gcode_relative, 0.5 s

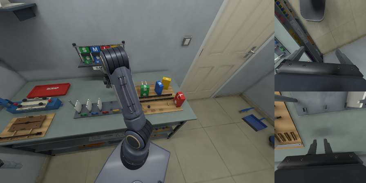R 462 -492 140, 14 -19 -97, 84 55 1, 24. L 409 175 302, 0 0 -100, 0 100 0, 110. Base. Head -63 49. Camera 8 -71 737, 29 -59 -75, -89 -45 0

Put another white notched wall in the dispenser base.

T1 G91 G1 X-76.7 Y-78.0 Z-2.0 A4.4 B3.2 C0.4 S24.0
